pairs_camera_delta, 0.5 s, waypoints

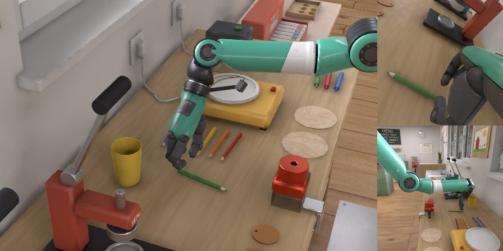R -6 88 1404, -2 84 55, -55 45 -71, 14, tips 24 34 133, 26 82 135, 9 54 93. Camera 887, 2 -83 -55

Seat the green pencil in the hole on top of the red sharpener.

position x=-1 y=+12 z=+8 rotation rx=+0.1 ry=+0.0 rz=+0.2 grip=-5 thumb thumb_x=+1 thumb_y=+4 thumb_z=-1 index index_x=+0 index_y=-4 index_z=-1 middle middle_x=+0 middle_y=+0 middle_z=-1
